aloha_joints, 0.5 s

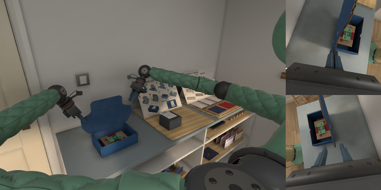R joints 84 21 -74 78 101 -80 -44, 894 84 221, -7 50 -87, 99 15 0, 40. L joints 88 63 -86 93 112 -72 -51, 836 396 178, 11 -49 -87, -98 -22 0, 2. Torso joints 659. Base. Camera 4 413 604, 85 -39 -34, -42 -91 -1
[1.538, 1.100, -1.510, 1.615, 1.951, -1.252, -0.895, 0.02, 1.461, 0.365, -1.292, 1.356, 1.768, -1.388, -0.761, 0.37, 0.659, 0.000, 0.000, 0.000]

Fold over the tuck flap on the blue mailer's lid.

[1.553, 1.102, -1.523, 1.617, 1.956, -1.250, -0.894, 0.00, 1.585, 0.325, -1.346, 1.367, 1.698, -1.453, -0.688, 0.20, 0.655, 0.000, 0.000, 0.000]
